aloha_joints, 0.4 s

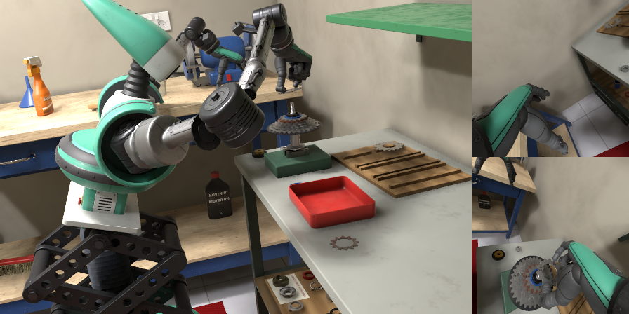R joints 135 53 -78 108 106 -79 18, 509 -103 1027, -3 2 -100, 73 68 -1, 33, tips 16 15 108, 16 80 110, 6 45 64, -10 42 56, -22 42 51. L joints 82 83 -21 129 88 -97 42, 452 298 984, 0 -1 -100, -100 0 0, 96, tips 15 12 123, 21 -106 124, 4 -106 125, -13 -107 122, -28 -104 102. Torso joints 91. Base. Camera 109 -1364 1315, 18 93 -32, 97 -22 -12
[1.437, 1.441, -0.361, 2.255, 1.531, -1.700, 0.738, 1.00, 0.015, 0.012, 0.123, 0.021, -0.106, 0.124, 0.004, -0.106, 0.125, -0.013, -0.107, 0.122, -0.028, -0.104, 0.102, 2.362, 0.921, -1.368, 1.878, 1.851, -1.379, 0.323, 0.34, 0.016, 0.015, 0.108, 0.016, 0.080, 0.110, 0.006, 0.045, 0.064, -0.010, 0.042, 0.056, -0.022, 0.042, 0.051, 0.091, 0.000, 0.000, 0.000]

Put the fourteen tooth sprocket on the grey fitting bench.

[1.439, 1.438, -0.361, 2.255, 1.530, -1.704, 0.739, 1.00, 0.015, 0.012, 0.123, 0.021, -0.106, 0.124, 0.004, -0.106, 0.125, -0.013, -0.107, 0.122, -0.028, -0.104, 0.102, 2.338, 1.015, -1.340, 1.907, 1.895, -1.394, 0.274, 0.19, 0.016, 0.022, 0.107, 0.017, 0.073, 0.108, 0.006, 0.045, 0.064, -0.011, 0.042, 0.057, -0.021, 0.041, 0.051, 0.091, 0.000, 0.000, 0.000]
